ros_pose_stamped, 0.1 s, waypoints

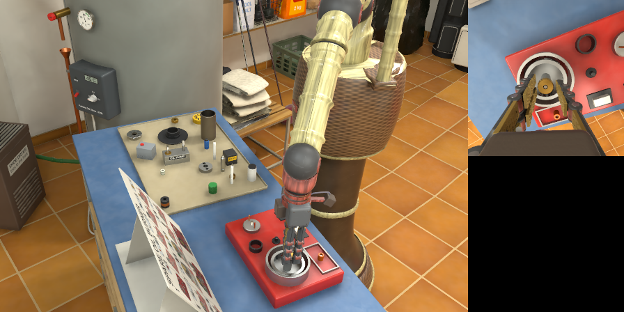R 395 693 113, 1 0 -100, -2 -100 -1, 36. Base. Camera 685 1513 997, -14 -81 -57, -99 15 2
pose: {position: {x: 0.3951, y: 0.6935, z: 0.1128}, orientation: {x: -1.000, y: 0.008, z: -0.006, w: 0.002}}
gripper: {position: 0.0356}
base: {forward: 0.0000, left: 0.0000, turn_left: 0.000}

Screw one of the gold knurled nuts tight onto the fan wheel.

pose: {position: {x: 0.3953, y: 0.6936, z: 0.1128}, orientation: {x: -0.970, y: -0.242, z: -0.009, w: 0.005}}
base: {forward: 0.0007, left: 0.0003, turn_left: 0.000}
